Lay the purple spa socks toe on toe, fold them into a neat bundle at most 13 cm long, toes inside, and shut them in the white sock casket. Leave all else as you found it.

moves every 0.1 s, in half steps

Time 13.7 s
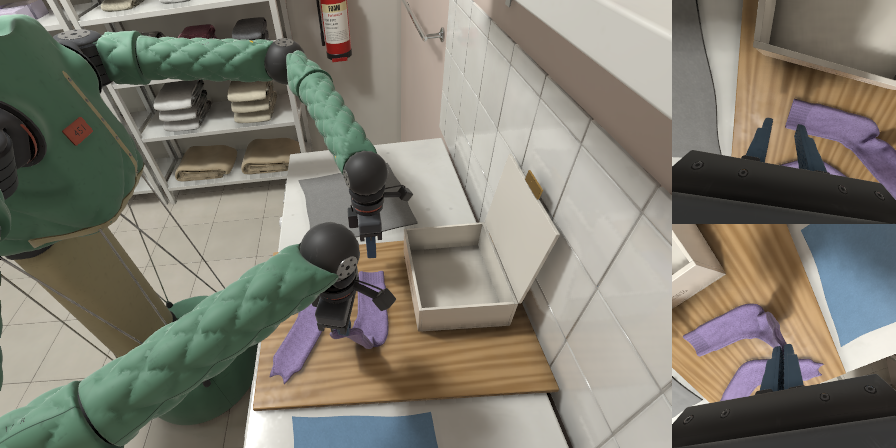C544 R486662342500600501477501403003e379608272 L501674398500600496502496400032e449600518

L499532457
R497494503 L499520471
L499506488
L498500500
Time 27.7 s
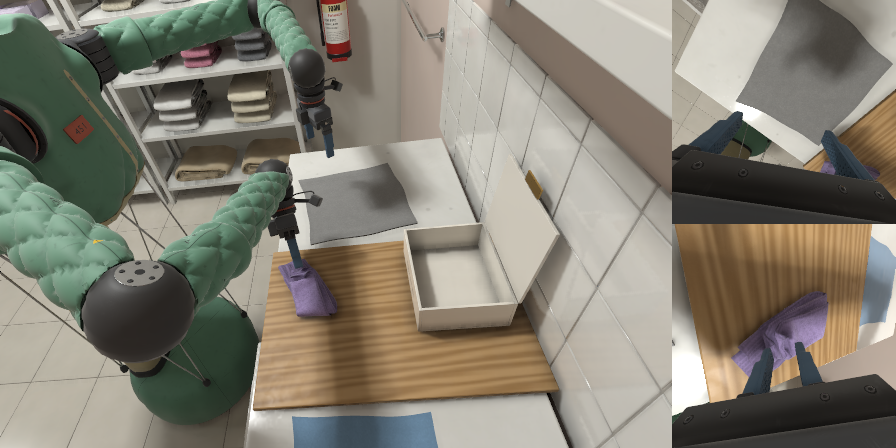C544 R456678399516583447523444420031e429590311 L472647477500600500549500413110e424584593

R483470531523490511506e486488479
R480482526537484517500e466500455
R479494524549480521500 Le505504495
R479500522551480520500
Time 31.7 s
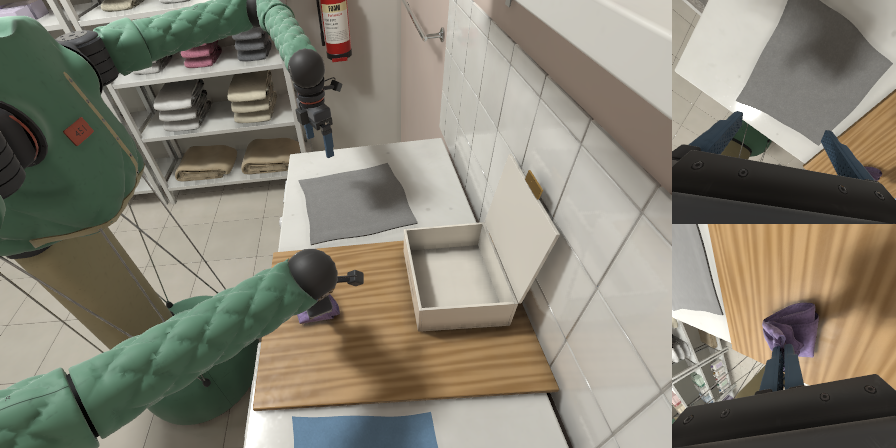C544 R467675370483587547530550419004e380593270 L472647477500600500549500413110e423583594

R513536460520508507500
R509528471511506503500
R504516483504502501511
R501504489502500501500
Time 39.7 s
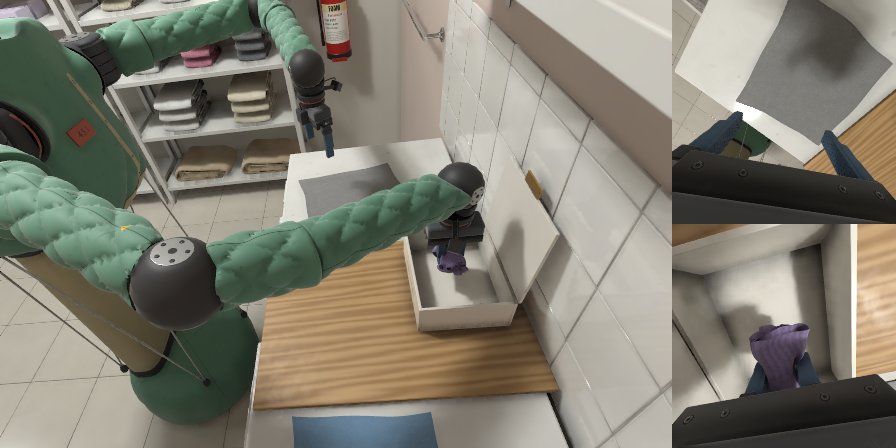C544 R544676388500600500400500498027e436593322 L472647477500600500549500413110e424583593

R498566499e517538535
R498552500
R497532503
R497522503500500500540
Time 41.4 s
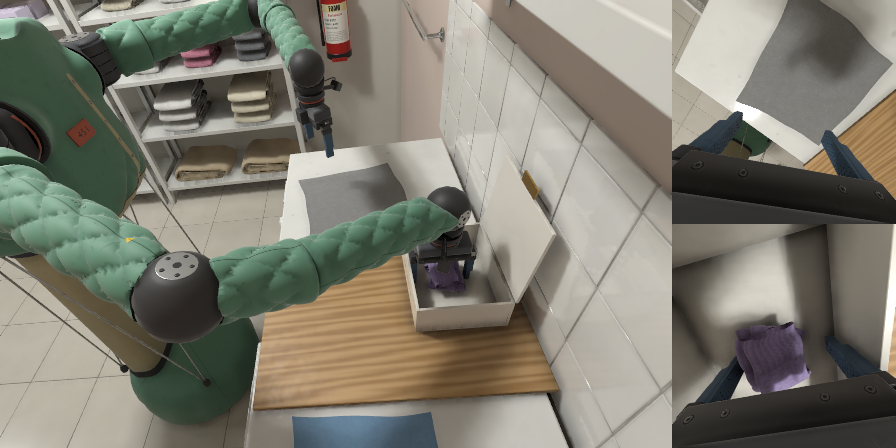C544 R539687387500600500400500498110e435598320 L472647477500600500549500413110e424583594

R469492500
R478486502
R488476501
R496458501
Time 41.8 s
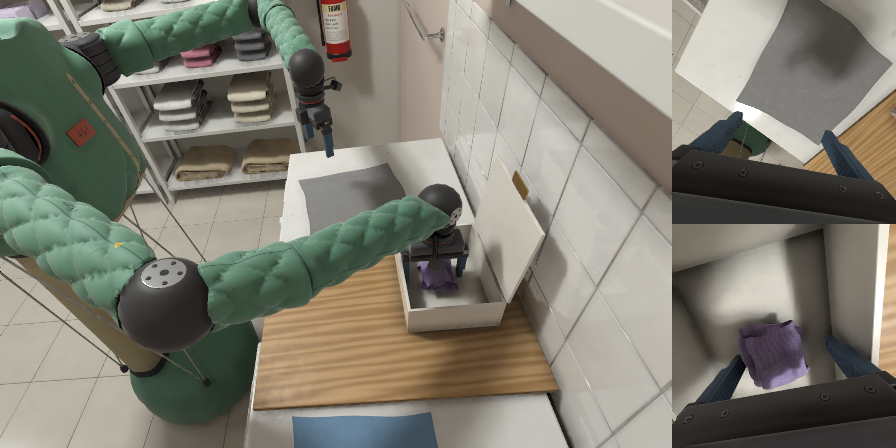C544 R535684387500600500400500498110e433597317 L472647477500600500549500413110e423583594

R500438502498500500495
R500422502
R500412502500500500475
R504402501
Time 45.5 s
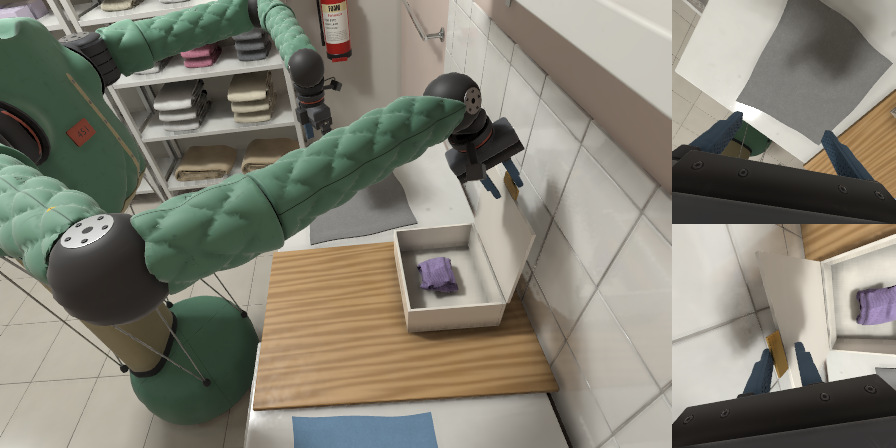C544 R564622385556583501417556498030e429573311 L471647477500600500549500413110e424583593

R427506498500500492500
R413510499499500490500
R405518499501500487500e458518449
R407528499501500487500e459522453
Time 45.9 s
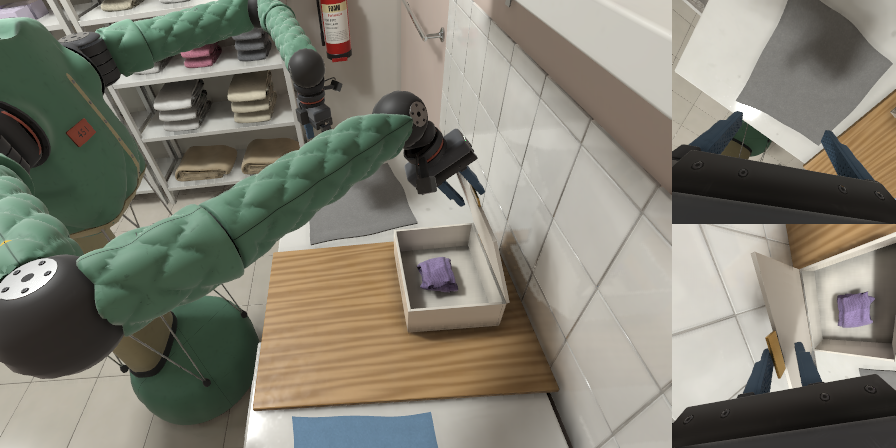C544 R547625385562578501422562499030e418575298 L472647477500600500549500413110e423583594

R411538498501500487500e460528456
R415548499501500487500e466532465
R421558499501498487500e470538470
R428564502500498485500e473540474
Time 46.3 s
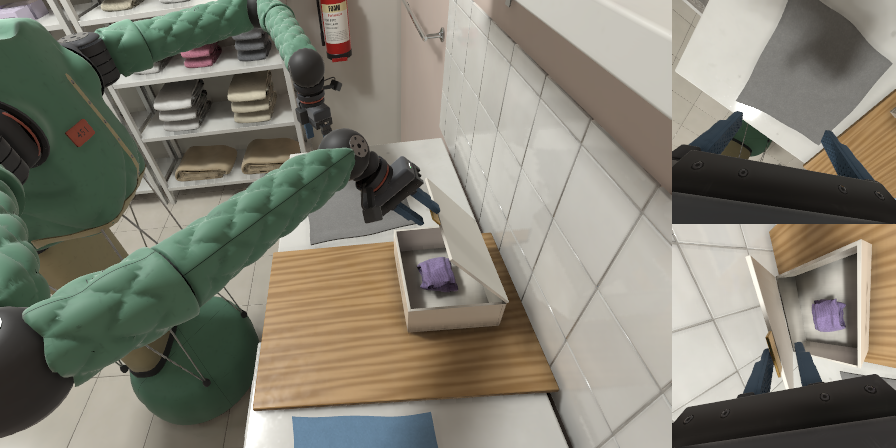C544 R530633384569572501428569499030e408581288 L471647477500600500549500413110e423583594

R436572500500500485500
R444576500501500487500
R455574501501500487500e486568493
R463572501499500488500e484584496
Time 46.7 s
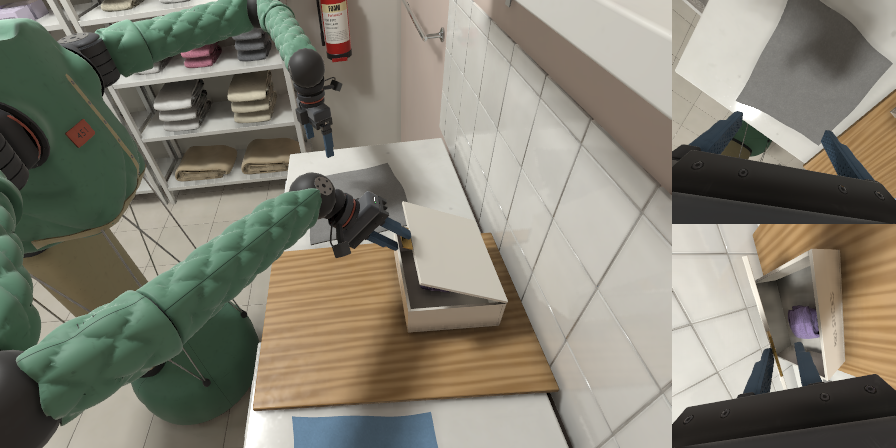C544 R517652384577564502436577499030e401592282 L472647477500600500549500413110e424584594

R473564501499500490500e483590498
R482554501500500492500e488574503
R488544501500500494500e498548509
R492530502500500494500e502528508
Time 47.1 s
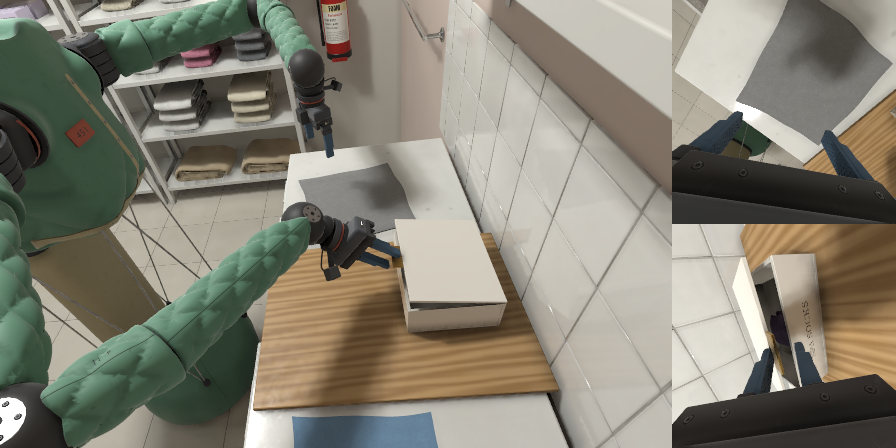C544 R513665384581559502441581499030e397607281 L472647477500600500549500413110e424584594

R494524501e506518509
R496518501499500496500
R498512500
R496510501
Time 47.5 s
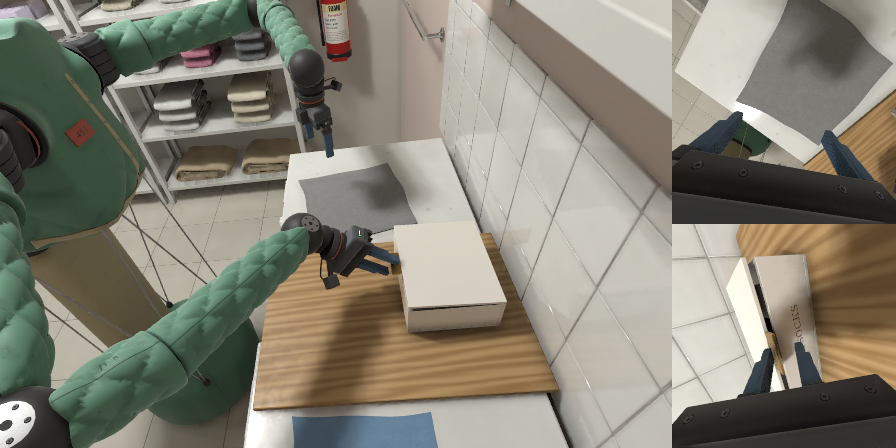C544 R512670384582557501443582499030e396609282 L472647477500600500549500413110e424584593

R497506503
R499504502
R497500503
R494498501
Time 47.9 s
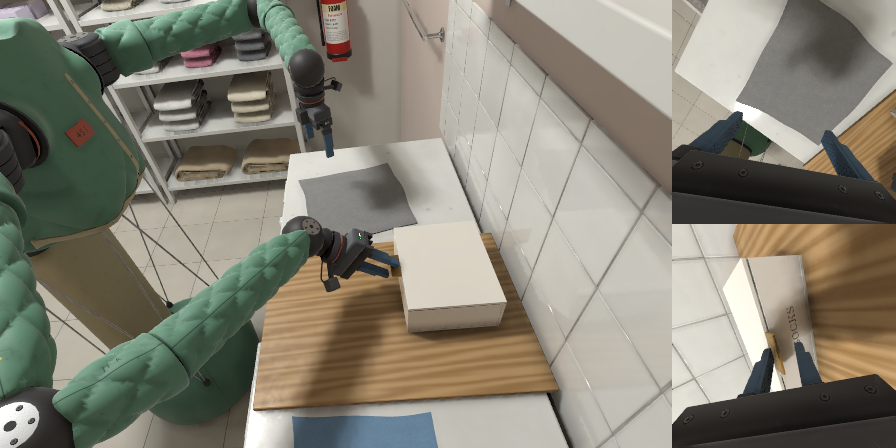C544 R512671384582557501443582499030e396610282 L472647477500600500549500413110e424584593

R488490501
R480482501500500500505
R465470501e485510491
R452458500500500502532e474522488
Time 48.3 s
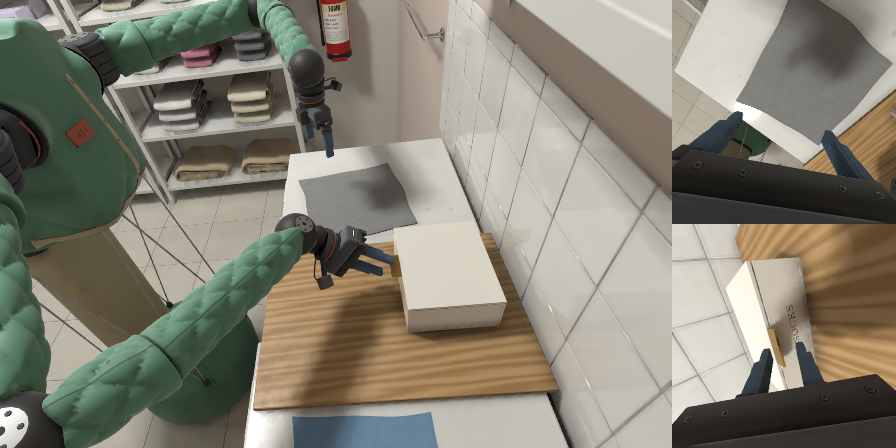C544 R508668384582557502443582499035e393610280 L472647477500600500549500413110e424584593

R446444499501500512500e475520490
R444434500499500521540e487492491
R444426500499500527500e498470492
R447426501499500529527e505462495
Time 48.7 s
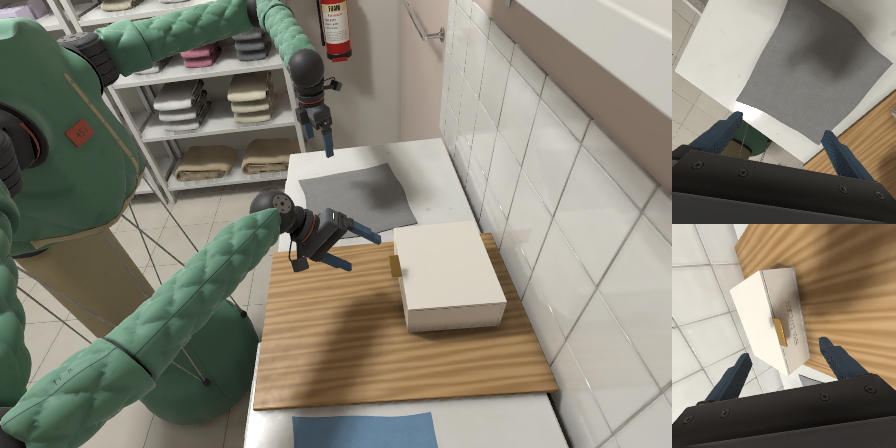C544 R496655383574567502433574499096e388609276 L471647477500600500549500413110e423584594

R455438503498500523500e507468496
R469458502498500517500
R486478501
hold
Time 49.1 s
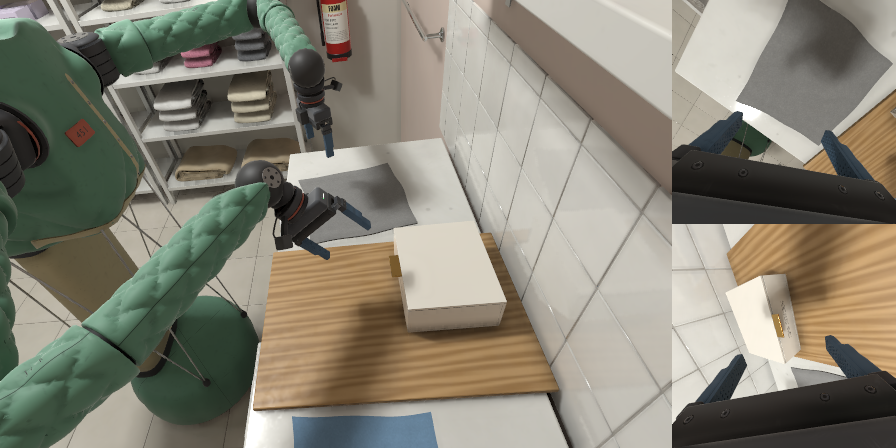C544 R489646383565576501424565498110e388603275 L472647477500600500549500413110e424584593

hold
hold
R497496503
hold
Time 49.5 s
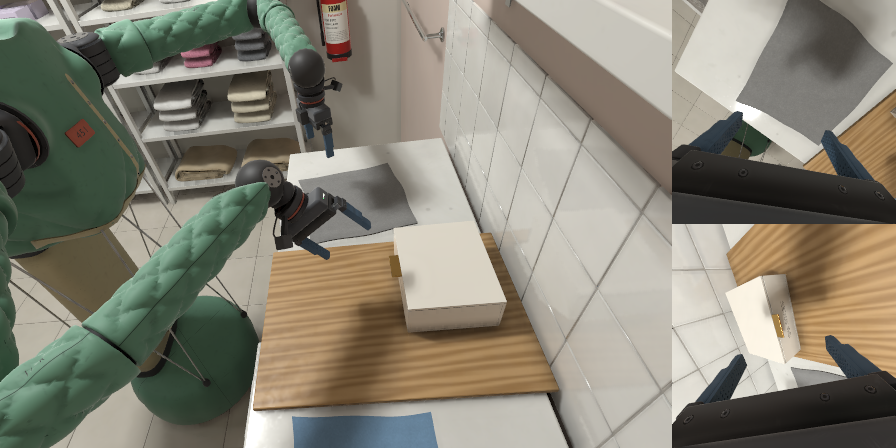C544 R489646383565576501424565499110e388603275 L472647477500600500549500413110e424584593

hold
hold
hold
hold
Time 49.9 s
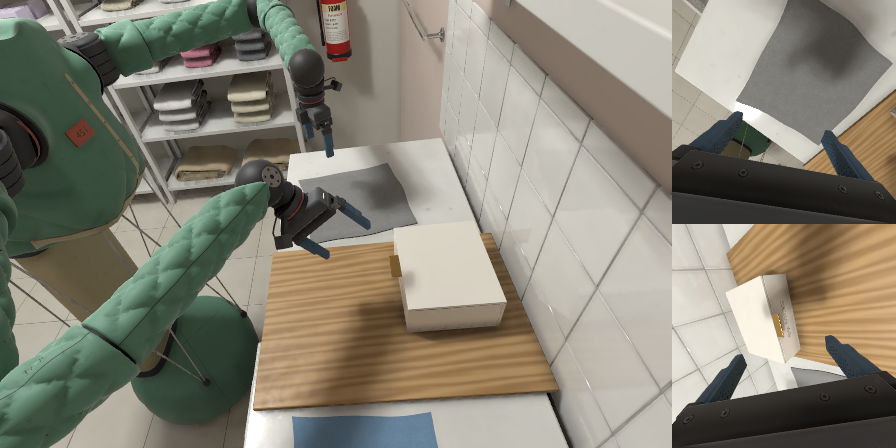C544 R489646383565576501424565499110e388603275 L472647477500600500549500413110e424584593

done
